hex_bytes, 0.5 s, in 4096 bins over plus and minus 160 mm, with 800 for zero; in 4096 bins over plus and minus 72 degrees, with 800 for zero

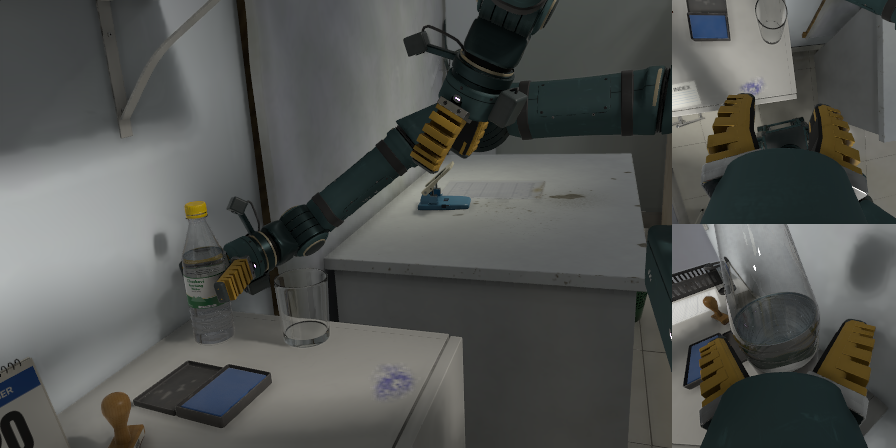R -236 332 878, -79 18 -59, -60 0 80, 87. L 121 140 751, -37 87 34, 63 -4 78, 57. Camera 427, -2 28 96, 100 8 0

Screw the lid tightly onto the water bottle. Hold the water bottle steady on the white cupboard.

8777FA6A98007A27FD0008008008008008008005BC
